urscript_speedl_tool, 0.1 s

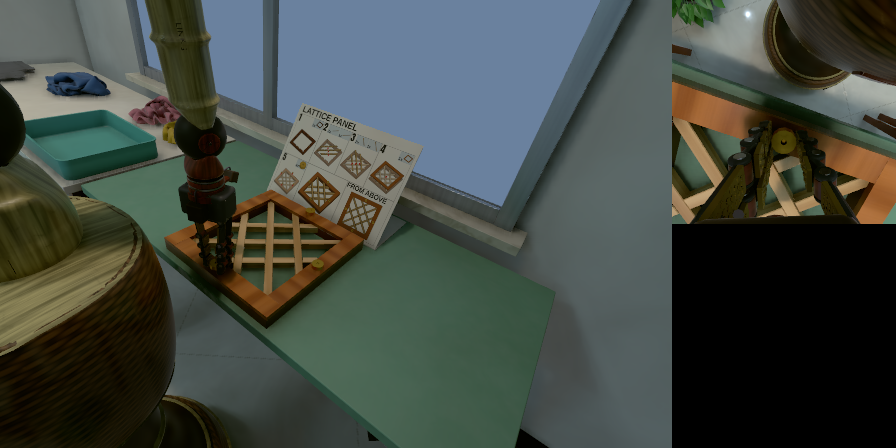R -200 502 543, 0 100 0, -97 0 25, 26. Base. Camera 567, 7 57 82, 99 -12 0

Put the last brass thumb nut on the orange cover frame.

speedl(in_tool([0.000, 0.000, 0.000, 0.00, 0.00, 0.17]), a=5)
rq_move(176)
set_base([0.000, 0.000, 0.00])
